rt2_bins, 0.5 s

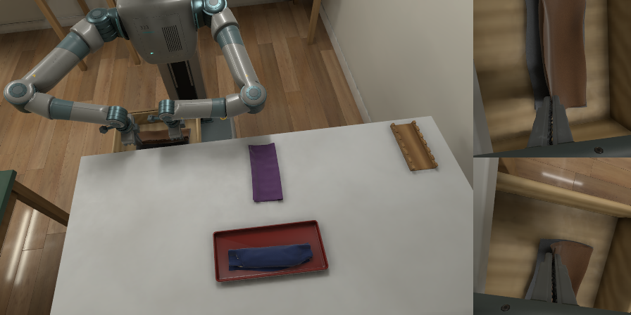R 431 -195 792, -19 -1 -98, -98 -3 19, 3. L 433 3 792, -18 -1 -98, -98 -3 18, 3. Base. Camera 1259 242 1934, -51 1 -86, 11 99 -6

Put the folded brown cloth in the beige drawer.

0 132 128 125 129 127 128 255 131 128 126 129 127 128 249 128 128 128
